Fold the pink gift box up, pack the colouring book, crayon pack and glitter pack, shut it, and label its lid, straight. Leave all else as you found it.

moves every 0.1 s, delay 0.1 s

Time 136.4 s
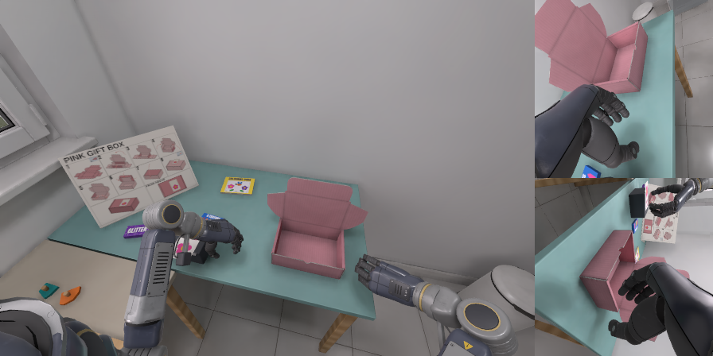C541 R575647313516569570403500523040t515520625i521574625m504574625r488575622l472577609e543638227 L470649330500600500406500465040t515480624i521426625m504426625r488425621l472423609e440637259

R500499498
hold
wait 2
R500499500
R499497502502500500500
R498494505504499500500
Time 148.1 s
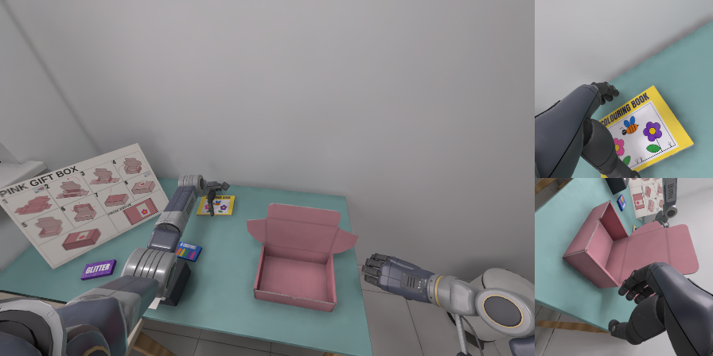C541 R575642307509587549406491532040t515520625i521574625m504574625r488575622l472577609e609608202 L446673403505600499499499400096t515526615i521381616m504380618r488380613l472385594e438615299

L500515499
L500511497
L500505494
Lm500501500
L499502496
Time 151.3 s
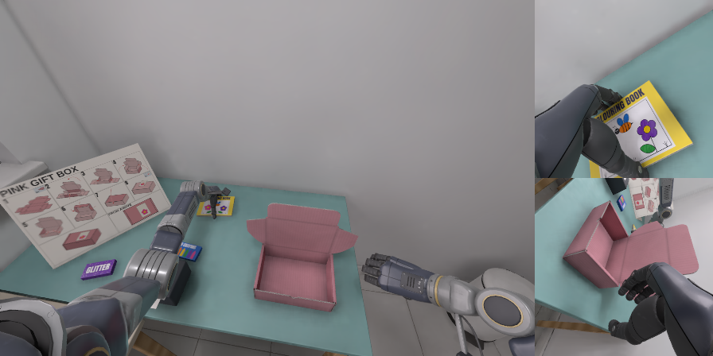C541 R575642308508587549406491532040t515520625i521574625m504574625r488575622l472577609e609609202 L446678403505600501499501400096t516514622i521392623m504387622r487393621l472398604e438616299

hold
L500506495
Li500510503r501505501
L499506494
hold
Lt498491502i500511504m500506502
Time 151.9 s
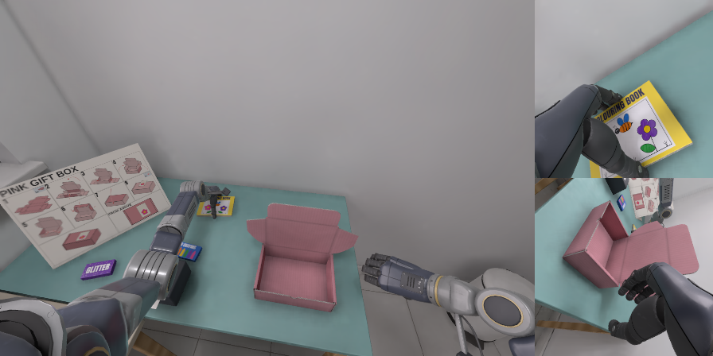C541 R575642307508587549406491532040t515520625i521574625m504574625r488575622l472577609e609609202 L446678402505600501499501400096t516513622i521391623m504388622r487393621l472398603e438616299

L500507494
hold
hold
L499506494t498490502i500511504m500507502r500505501
L499506494498500500500
L499506495499500500500
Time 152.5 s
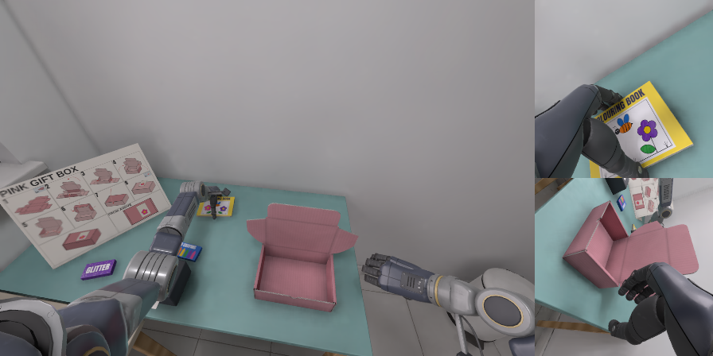C541 R575642307508587549406491532040t515520625i521574625m504574625r488575622l472577609e609609202 L446678402505600501499501400096t515514622i521392623m504387623r488394621l472398603e438617298

L499506495499500500500
L499506495500500500500
hold
Lt498491502i500512504m500503501r501506502
hold
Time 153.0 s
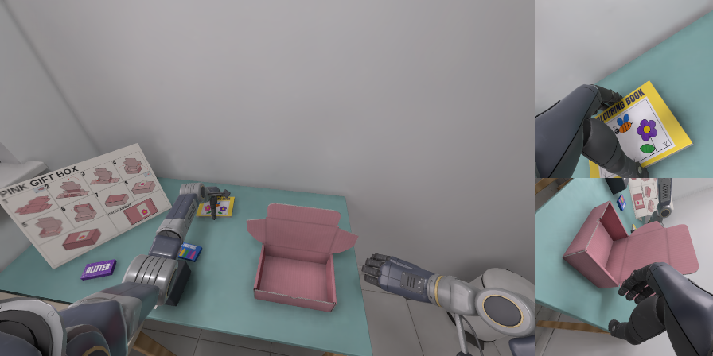C541 R575642307508587549406491532040t515520625i521574625m504574625r488575622l472577609e609609202 L446678402505600503499503400096t515514622i521392623m504391624r487393621l472398603e438618297

hold
hold
Le506502499
Le511503499
Le513503499
Le513503499
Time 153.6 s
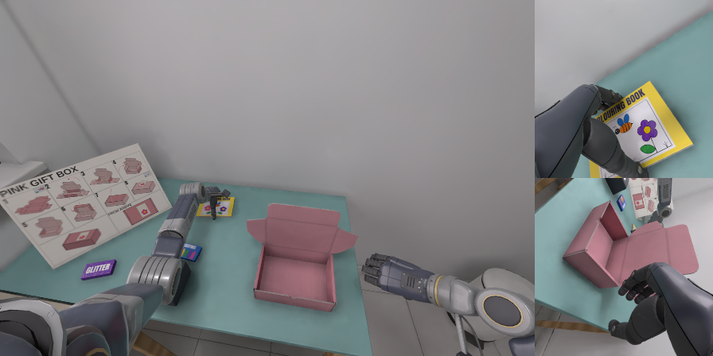C541 R575642307508587549406491532040t515520625i521574625m504574625r488575622l472577609e609609202 L446678402505600503499503400096t515515622i521392623m504391624r488394622l472398603e440619297

Le513502500
Le513502500
L499505497
L499502499e506498503
L499498502
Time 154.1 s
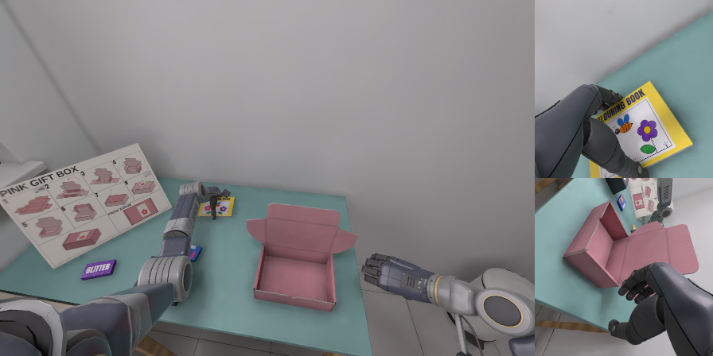C541 R575642307508587549406491532040t515520625i521574625m504574625r488575622l472577609e609609202 L446677402505600502499502400096t515515622i521392623m504391624r488394622l472398603e446619297

L499493503i499513504m500501500r500504501
L499484503
L500473502t499491502i499511503m500502500
L500464498
L499455491501500500500t501486504i500507501m500508502r500501500l500503502
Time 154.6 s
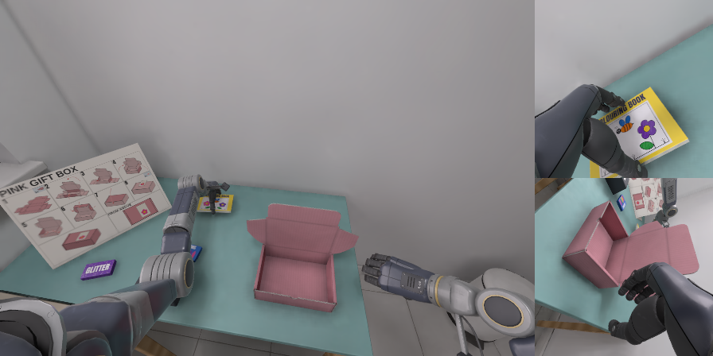C541 R575642307509587549406491532040t515520625i521574625m504574625r488575622l472577609e609609201 L446669403505600502499502400095t514509623i520404627m504393624r488397622l472398603e447618298

L497455480502501501500t501487504i500502500r500499500l500505503
L497468470502501502500t501496500i501492498m500501501r500503499l499500500
L498487478t500503498i501490497m500505500r500503499l500502501
L499498492i501490497m500504500r500503499l500502501
Lt500500499r500505500l500501501
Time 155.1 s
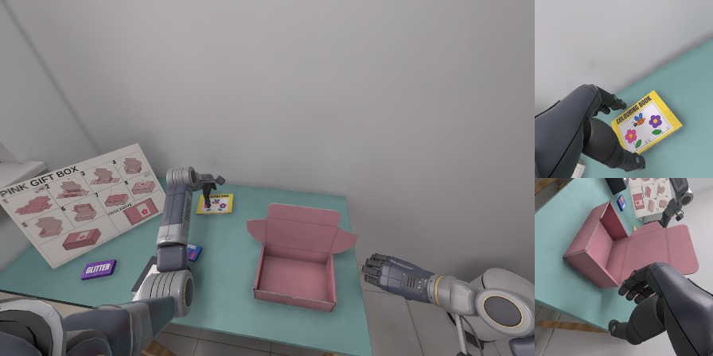C541 R575642307508587549406491532040t515520625i521574625m504574625r488575622l472577609e609609202 L445653394503600505498505400082t515501625i521406628m504401626r488400621l472401605e448624291

Lt500496500i500495498m500504500r500506500l500503501
Lt500495500i500494498m500504500r500506500l500504502
Lt500495500i500491498m500504500r500505500l500505502
Lt500496500m500505500r500505500l500506502
Lt500496500m500505500r500505500l500504501
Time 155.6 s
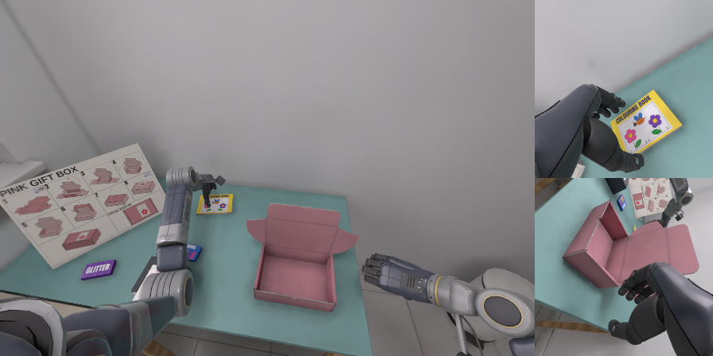C541 R575642307508587549406491532040t515520625i521574625m504574625r488575622l472577609e609609202 L445654394503600504498504400077t515496624i521401626m504407626r488408621l473408608e448624291

Lt500496500m500505500r500505500l500506500
Lt500496500m500505500r500505500
Lt500496500m500505500r500505500l500505500
Lt500496500m500505500r500505500l500506500
Lt500496500m500505500r500505500l500506500
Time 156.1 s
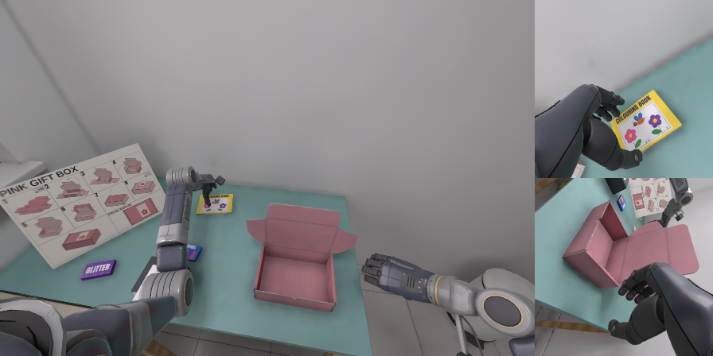C541 R575642307508587549406491532040t515520625i521574625m504574625r488575622l472577609e609609202 L445654394503600504498504400069t515490624i521398626m504415626r488416621l473417609e448624291

Lt500496500m500505500r499505500l500505500
Lt500497500m500505500r499505500l500505500
Lt500497500m500505500r500505500l500506500
Lt500497500m500506500r500505500
Lt500497500m500506500r500505500l499505500
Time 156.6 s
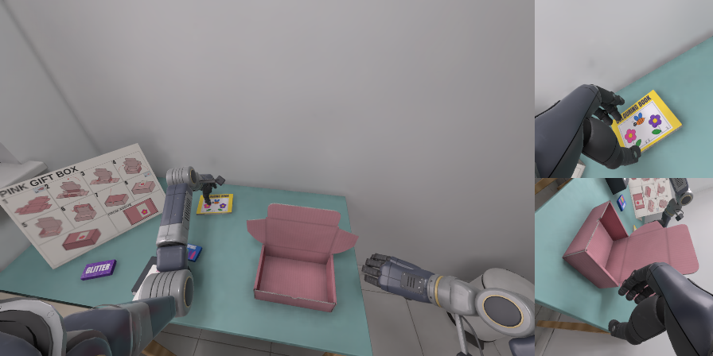C541 R575642307508587549406491532040t515520625i521574625m504574625r488575622l472577609e609609202 L445654394503600504498504400060t515485624i521398625m504423626r487424621l473427609e448624291

Lt500497500m500506500r500505500l499505500
Lt500497500m500506500r500505500l500505500
Lt500496500m500506500r500505500l500505500
Lt500496500m500506500r500505500l500505500
Lt500496500m500506500r500505500l500505500
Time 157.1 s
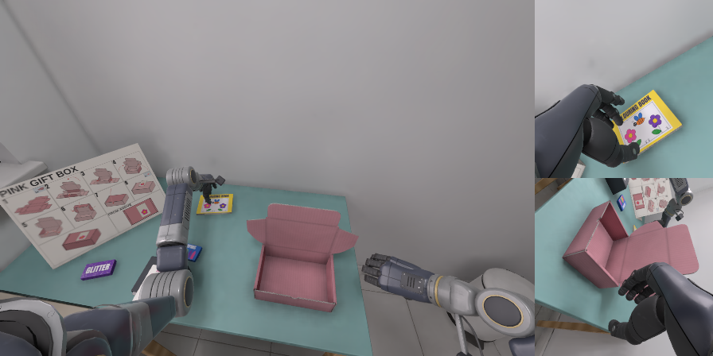C541 R575642307508587549406491532040t515520625i521574625m504574625r488575622l472577609e609609202 L445654394503600504498504400050t515481625i521398625m504433626r487432621l472434609e448624291

Lt500496500m500506500r500505500l500505500
Lt500496500m500506500r500505500l500505500
Lt500496500m500506500r500505500l500505500
Lt500496500m500506500r500505500l500505500
Lt499495500m500506500r500505500l500505500
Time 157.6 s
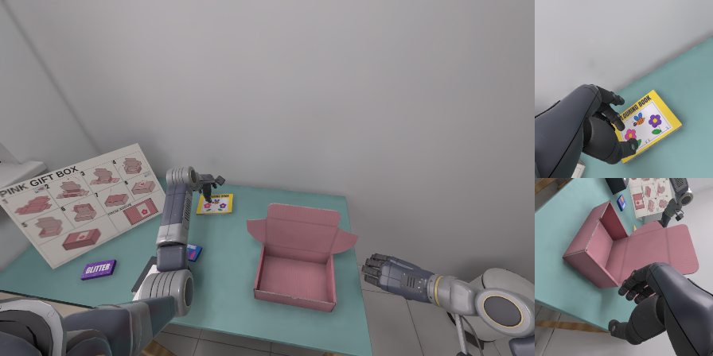C541 R575642307508587549406491532040t515520625i521574625m504574625r488575622l472577609e609609202 L445654394503600504498504400040t516475625i521398625m504442626r487440621l472442609e448624291

Lt499495500m500506500r500505500l500504500
Lt500509500i500511502m499494500r500493501l499494501
L499504502500499500500t500520499i500515500m500468499r500473500l500471501
L499509506t500527500i500504499m500460499r500464500l498465500
L500511508500499499500t500528499i500490497m500469500r501470500l500470496
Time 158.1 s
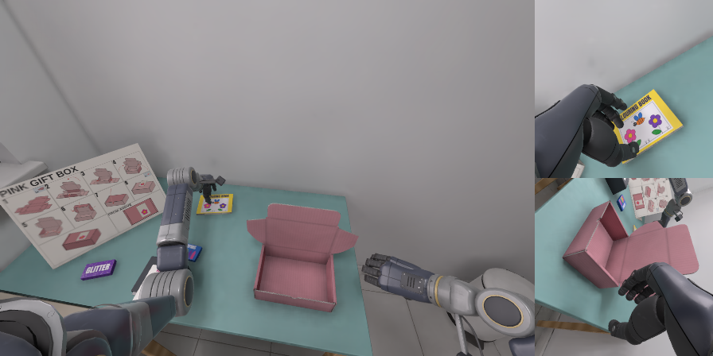C541 R575642307508587549406491532040t515520625i521574625m504574625r488575622l472577609e609609202 L445655395503600504499504400050t515485624i521412628m504427626r487426623l471427611e448624291

L500510509500498499500t500526497i500479495m500470497r501475498l500478492
L499511508t500523493i500479492m500476494r500478495l501479489
L499511508500498500500t500516494m500482494l502485491
L499511508499498500500m500491496r500488495l501489493
L499511508499498499500t500503498l500494496
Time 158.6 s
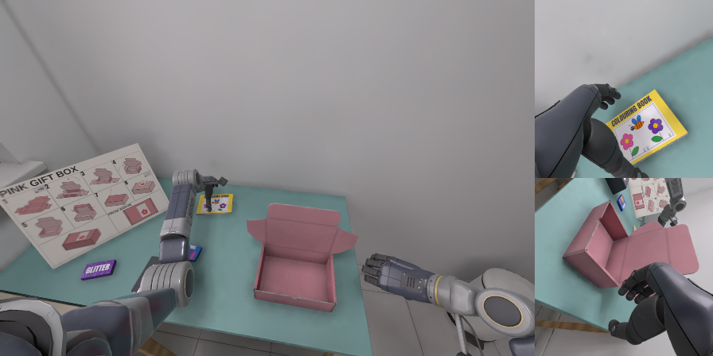C541 R575642307508587549406491532040t515520625i521574625m504574625r488575622l472577609e609609202 L445662400504600503502503400096t515521619i521386619m504386620r487388618l472391599e448621295

L499511508500498499500
L499511508
L499510508500498500500
L499510507
L500506504500499500500
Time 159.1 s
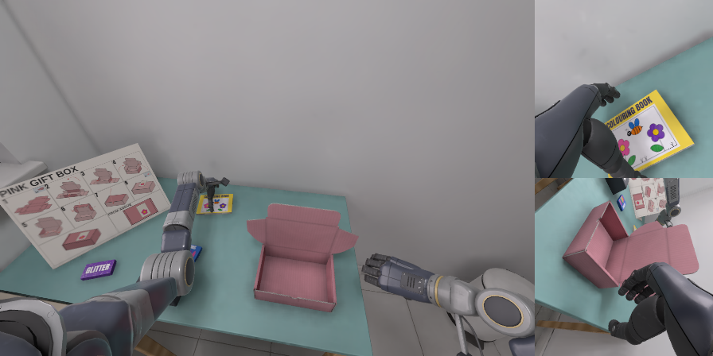C541 R575642307509587549406491532040t515520625i521574625m504574625r488575622l472577609e609609202 L444668405505600502506502400096t515522617i521384618m504383619r488383616l472387596e448617299

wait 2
L499499499
hold
L499500499
L499508500498500499500
L499519500496500499500
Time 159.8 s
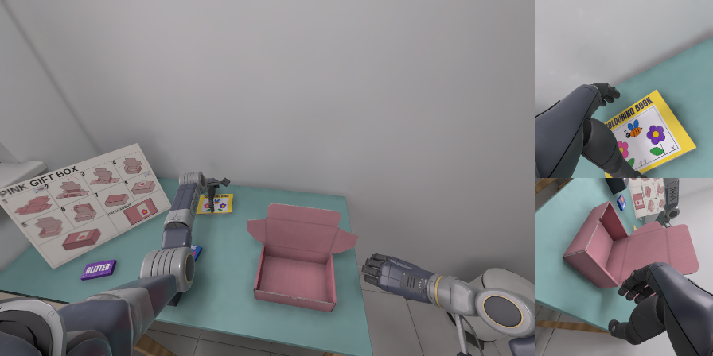C541 R575642307508587549406491532040t515520625i521574625m504574625r488575622l472577609e609609202 L444669405505600502506502400096t515522617i521384618m504383619r488383616l472387596e447616300

L499521500497500500500
L500519498
L500513496
L500507495500500500500
L500506494
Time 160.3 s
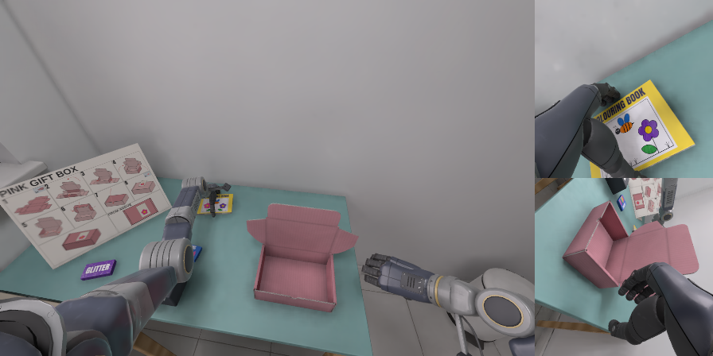C541 R575642307508587549406491532040t515520625i521574625m504574625r488575622l472577609e609609202 L444678406505600499506499400096t515522617i521384618m504383619r488383616l472387596e447613303

Lm500502501
hold
Lm500504502
Lt500497502i500502502m500505503r500504502l500503503
L500504496t500495503i500503503m500506504r500505503l500505504
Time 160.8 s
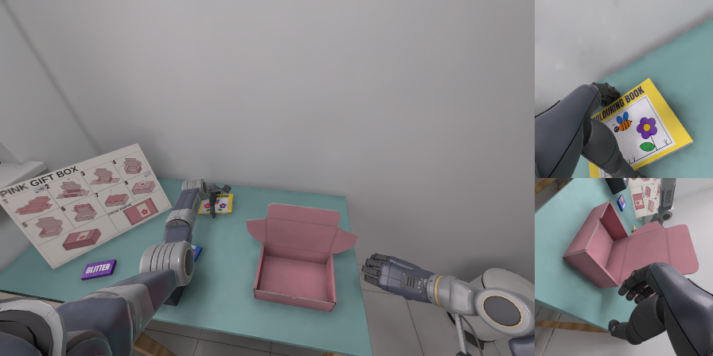C541 R575642308508587549406491532040t515520625i521574625m504574625r488575622l472577609e609609202 L444679405505600500506500400096t515522617i521384618m504381618r488383616l472387596e447614303

Li500504503r500505503
L500505495t500498501i500507504m500507504r500504503l500504503
L500505494i500508504m500508504r500505503l500507504
Lt500496503i500506503m500509504r500505502l500506504
L500506494i500502501m500510504r500506501
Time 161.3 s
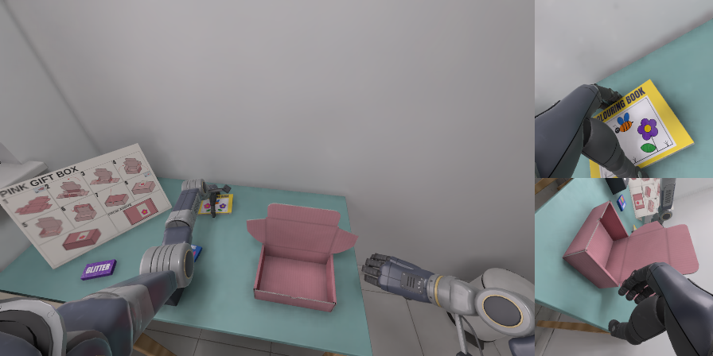C541 R575642307508587549406491532040t515520625i521574625m504574625r488575622l472577609e609609202 L444678405505600501506501400096t515518620i521391623m504382621r488391621l472396602e447614302

L501506493t500497501m500511504r500505501
Lt500500499r500502501l500502501
L500507493m500511504l500503502
L500507493
L500507493m500511503l500503501
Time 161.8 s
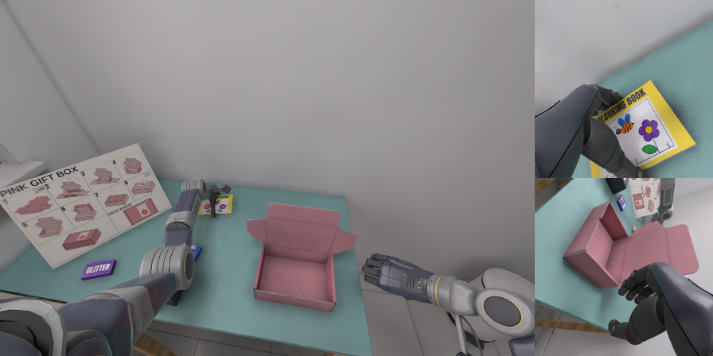C541 R575642307508587549406491532040t515520625i521574625m504574625r488575622l472577609e609609202 L444678405505600501506501400096t515518620i521391623m504383622r488394622l472400605e447615301

L500507493m500512503r499500500l500504502
L500507493t500498501i500504502m500507502l500496498
L501507493t500493502i500506502m500508501r500501500
L501506493497500499500t500488504i500508503m500510502
L500506493498500499500t500488503m500511502r500502501
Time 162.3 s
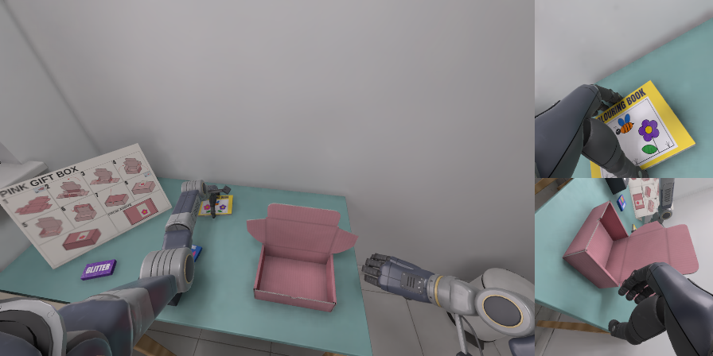C541 R575642307508587549406491532040t515520625i521574625m504574625r488575622l472577609e609609202 L444678404505600501506501400096t515516621i521392623m504385622r487394621l472400604e447616300

L500506494500500499500i500509503r500503501
L500506495500500500500i500510503m500507502r500504501
L500506495500500500500i500512504m500503502
Lm500501501
hold
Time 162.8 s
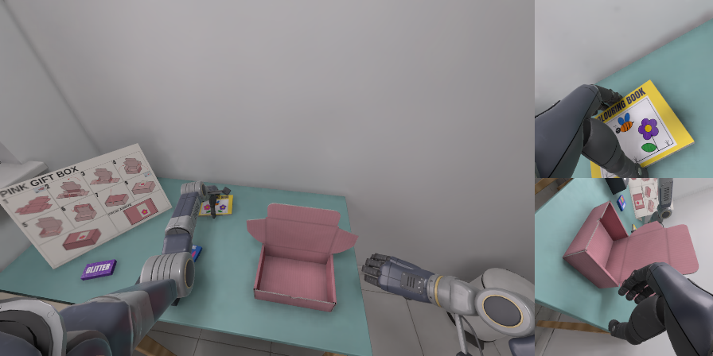C541 R575642307508587549406491532040t515520625i521574625m504574625r488575622l472577609e609609202 L444678403505600503506503400096t515514622i521392623m504391624r487393621l472399604e447618299

Li500511503r500505501
hold
L500504496
L500502496
L500500496
L500497497
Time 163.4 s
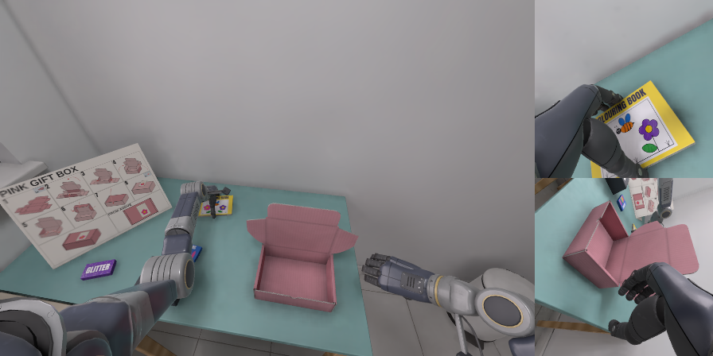C541 R575642307508587549406491532040t515520625i521574625m504574625r488575622l472577609e609609202 L444677403505600503506503400096t515514622i521393623m504391624r487394622l472399604e448618298

L500495498
L500493499t499491502i500509503m500503501
hold
hold
Lt500490503i500504502m500503501l500501501
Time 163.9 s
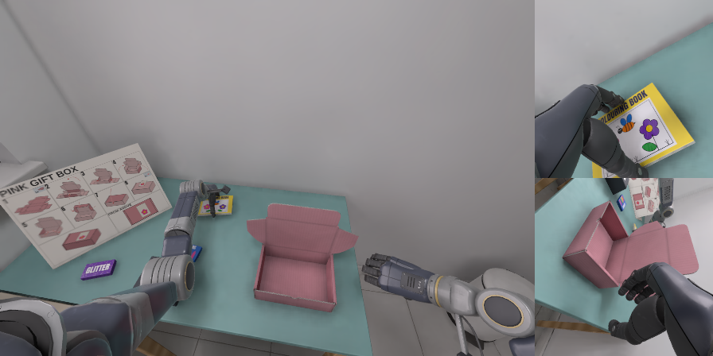C541 R575642307508587549406491532040t515520625i521574625m504574625r488575622l472577609e609609202 L444675403505600503506503400096t515512622i521399626m504393625r487397622l472399604e448619297

hold
Lr500499500
L499502500t500496501i499500500m500500499r500497499l499497499
L500502501500500500500t500505498i500492497m500495497r500491496l499492495
L500502502t500512495i500487494m500492496r500488495l500489492
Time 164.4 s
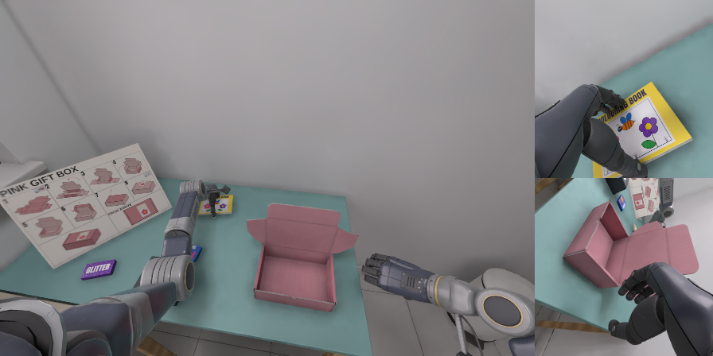C541 R575642307508587549406491532040t515520625i521574625m504574625r488575622l472577609e609609202 L444675403505600504506503400096t515509623i521399625m504393625r487397622l472399604e448619298

L500501502500499500500t500512494i500487493m500492496r500490495
L499499502501499500500t500507496i500490494
L500498501502500500500i500497498l499495496
Ll499496497
hold
